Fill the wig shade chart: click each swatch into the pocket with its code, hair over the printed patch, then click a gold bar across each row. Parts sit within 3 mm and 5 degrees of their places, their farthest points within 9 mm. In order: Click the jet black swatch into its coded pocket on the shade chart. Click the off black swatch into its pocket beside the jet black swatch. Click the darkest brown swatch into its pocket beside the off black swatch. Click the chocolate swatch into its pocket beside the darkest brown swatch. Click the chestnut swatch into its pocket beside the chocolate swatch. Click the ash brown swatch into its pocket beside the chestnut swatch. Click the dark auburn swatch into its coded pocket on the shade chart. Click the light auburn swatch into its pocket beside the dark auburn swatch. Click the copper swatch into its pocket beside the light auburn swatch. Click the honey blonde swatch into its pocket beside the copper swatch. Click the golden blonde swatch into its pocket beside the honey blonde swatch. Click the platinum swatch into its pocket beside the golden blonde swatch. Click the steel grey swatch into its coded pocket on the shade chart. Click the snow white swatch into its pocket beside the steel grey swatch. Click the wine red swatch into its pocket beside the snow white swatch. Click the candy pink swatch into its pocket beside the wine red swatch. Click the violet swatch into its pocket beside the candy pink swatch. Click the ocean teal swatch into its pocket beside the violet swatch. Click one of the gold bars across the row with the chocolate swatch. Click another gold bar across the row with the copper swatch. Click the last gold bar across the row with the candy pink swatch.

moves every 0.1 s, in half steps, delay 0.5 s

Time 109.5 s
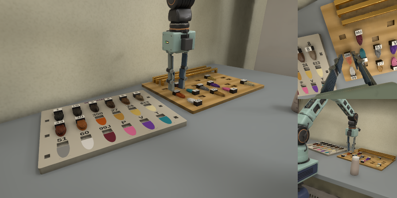C523 R521554409498600504585500553036e560443339

R500512500
R500508500
hold
hold
R500500500500500500464
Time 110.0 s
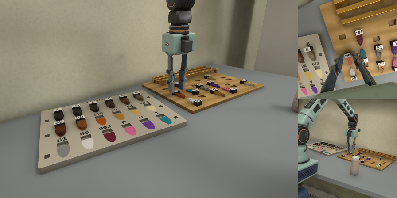C523 R521556409498600504585500553036e560444339

hold
hold
hold
hold
